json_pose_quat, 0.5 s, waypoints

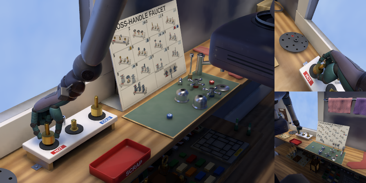R 499 383 85, -5 8 -100, 83 56 1, 16, tips 6 25 124, 22 67 126, 6 44 69, -10 42 62, -22 40 55. Base. Camera -370 872 734, 64 -61 -47, -69 -73 1
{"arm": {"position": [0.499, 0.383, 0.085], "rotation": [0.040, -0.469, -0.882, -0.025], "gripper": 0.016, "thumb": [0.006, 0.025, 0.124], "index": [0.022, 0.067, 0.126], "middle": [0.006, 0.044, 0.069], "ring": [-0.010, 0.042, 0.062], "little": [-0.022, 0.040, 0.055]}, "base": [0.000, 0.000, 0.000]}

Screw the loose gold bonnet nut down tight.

{"arm": {"position": [0.498, 0.382, 0.085], "rotation": [0.040, -0.470, -0.882, -0.024], "gripper": 0.022, "thumb": [0.016, 0.020, 0.124], "index": [0.014, 0.074, 0.126], "middle": [0.006, 0.044, 0.070]}}
